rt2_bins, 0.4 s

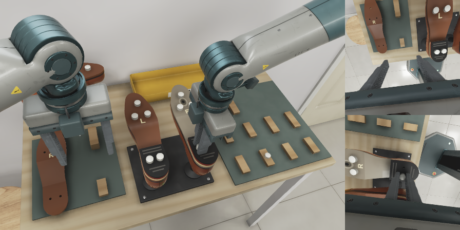R 406 110 185, 0 0 -100, -99 -17 0, 17. L 368 373 257, 0 -1 -100, 18 -98 1, 83. Base. Camera 77 268 736, 61 -14 -78, -14 -99 7

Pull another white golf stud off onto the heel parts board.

0 128 122 152 128 128 128 255 128 128 128 128 128 128 89 128 128 128
